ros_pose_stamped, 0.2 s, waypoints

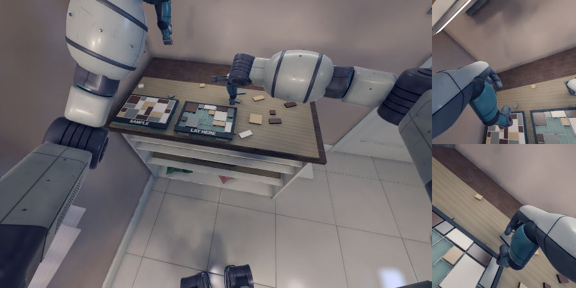R 812 -187 59, -1 -1 -100, 98 -20 0, 16, tips 24 32 134, 25 84 135, 9 54 93. L 837 48 336, 0 0 -100, -100 0 0, 33, tips 23 -22 138, 24 -95 140, 9 -54 93. Base. Camera 200 -12 615, 54 -9 -84, -16 -99 0
right_pose: {position: {x: 0.8115, y: -0.1866, z: 0.0594}, orientation: {x: 0.773, y: 0.634, z: -0.005, w: 0.001}}
right_gripper: {position: 0.0162}
right_thumb: {thumb_x: 0.0236, thumb_y: 0.0324, thumb_z: 0.1336}
right_index: {index_x: 0.0254, index_y: 0.0838, index_z: 0.1355}
right_middle: {middle_x: 0.0087, middle_y: 0.0542, middle_z: 0.0928}
left_pose: {position: {x: 0.8372, y: 0.0476, z: 0.3358}, orientation: {x: 0.707, y: -0.707, z: 0.001, w: 0.001}}
left_gripper: {position: 0.0326}
left_thumb: {thumb_x: 0.0233, thumb_y: -0.0215, thumb_z: 0.1384}
left_index: {index_x: 0.0239, index_y: -0.0947, index_z: 0.1397}
left_middle: {middle_x: 0.0086, middle_y: -0.0543, middle_z: 0.0929}
base: {forward: 0.0000, left: 0.0000, turn_left: 0.000}

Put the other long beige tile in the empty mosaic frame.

right_pose: {position: {x: 0.8270, y: -0.2851, z: 0.0585}, orientation: {x: 0.710, y: 0.705, z: -0.004, w: -0.001}}
right_gripper: {position: 0.0165}
right_thumb: {thumb_x: 0.0237, thumb_y: 0.0319, thumb_z: 0.1336}
right_index: {index_x: 0.0253, index_y: 0.0838, index_z: 0.1354}
right_middle: {middle_x: 0.0087, middle_y: 0.0542, middle_z: 0.0929}
left_pose: {position: {x: 0.8374, y: 0.0480, z: 0.3360}, orientation: {x: 0.707, y: -0.707, z: 0.001, w: 0.001}}
left_gripper: {position: 0.0328}
left_thumb: {thumb_x: 0.0229, thumb_y: -0.0226, thumb_z: 0.1384}
left_index: {index_x: 0.0240, index_y: -0.0943, index_z: 0.1397}
left_middle: {middle_x: 0.0086, middle_y: -0.0543, middle_z: 0.0930}
base: {forward: -0.0002, left: -0.0003, turn_left: 0.000}
